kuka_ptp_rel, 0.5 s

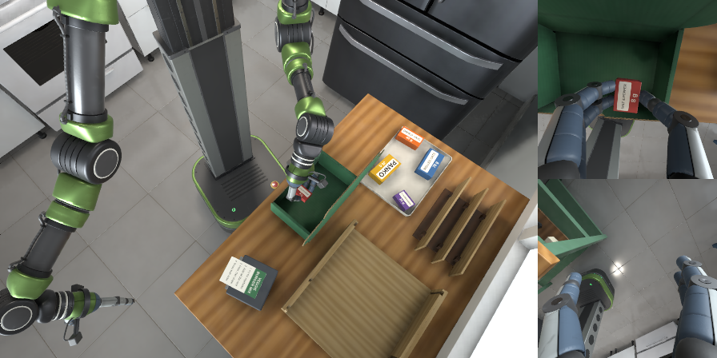R joints 56 32 49 32 -103 50, 427 -634 92, 6 -5 -100, -29 -96 3, 126, tips 0 -75 146, 12 74 147, -12 74 147. L joints -26 -6 103 25 -63 121, 457 15 120, 22 6 -97, 25 -97 0, 29, tips 0 23 145, 12 -23 147, -12 -24 147. Torso joints 817. Base. Camera 681 -261 993, -33 22 -92, 55 84 0

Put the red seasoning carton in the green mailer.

L: PTP_REL {A1 0.34, A2 1.01, A3 -7.98, A4 1.31, A5 6.47, A6 -2.81}
L: GRIP(14.9)
